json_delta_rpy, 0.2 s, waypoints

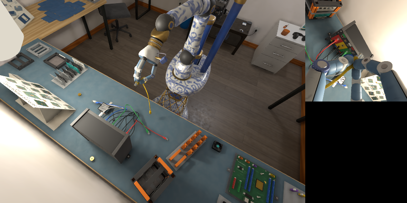R 567 -114 474, 77 -6 -64, 25 -89 38, 5, tips 0 -14 146, 3 1 141, -12 7 146. Base. Camera 915 91 953, -49 -18 -85, -44 89 7

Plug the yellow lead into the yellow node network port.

{"arm": {"position": {"x": -0.1, "y": 0.0, "z": 0.0}, "grip": 0.00, "thumb": {"thumb_x": 0.0, "thumb_y": 5.2, "thumb_z": -2.1}, "index": {"index_x": 1.5, "index_y": 1.3, "index_z": 1.3}, "middle": {"middle_x": 5.7, "middle_y": -7.9, "middle_z": -4.7}}, "base": {"forward": 0.0, "left": -0.1, "turn_left": 0.0}}
